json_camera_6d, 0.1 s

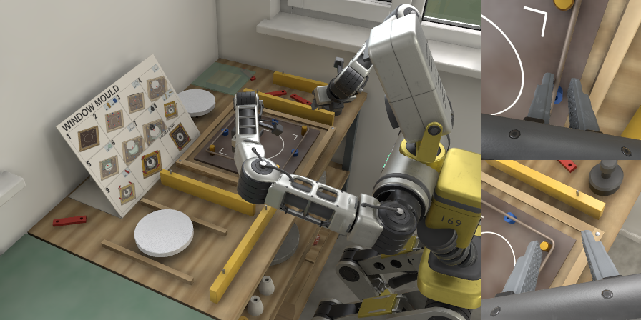R 251 -168 1515, -16 19 97, 97 -14 19, 48. L 25 4 1457, 4 73 68, -44 62 -64, 18. Base. Camera 1773, -2 -77 -64
{"right": {"position": [0.251, -0.168, 1.515], "rotation": [-0.175, -0.972, 0.157, 0.971, -0.145, 0.188], "gripper": 0.048}, "left": {"position": [0.025, 0.004, 1.457], "rotation": [0.895, 0.273, -0.353, -0.444, 0.624, -0.643], "gripper": 0.018}, "base": [0.000, 0.000, 0.000]}

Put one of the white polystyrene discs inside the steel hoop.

{"right": {"position": [0.212, -0.177, 1.535], "rotation": [-0.118, -0.974, 0.193, 0.969, -0.071, 0.235], "gripper": 0.048}, "left": {"position": [0.003, 0.001, 1.421], "rotation": [0.927, 0.227, -0.299, -0.373, 0.644, -0.668], "gripper": 0.018}, "base": [0.000, 0.000, 0.000]}
